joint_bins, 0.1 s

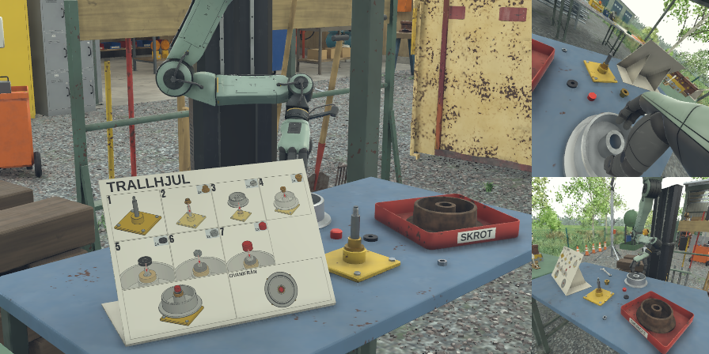R joints -75 -35 126 -37 -98 100, 235 93 104, 1 0 -100, 88 -47 0, 64, tips 20 15 149, 31 98 150, 8 98 150, -13 48 79. Torso joints 827. Base. Camera 2029 -529 614, -93 27 -25, 28 96 0

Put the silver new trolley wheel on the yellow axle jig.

126 126 129 128 127 131 141 128 128 128 128 128 128 128 128 128 128 128 128 128 128 128 128
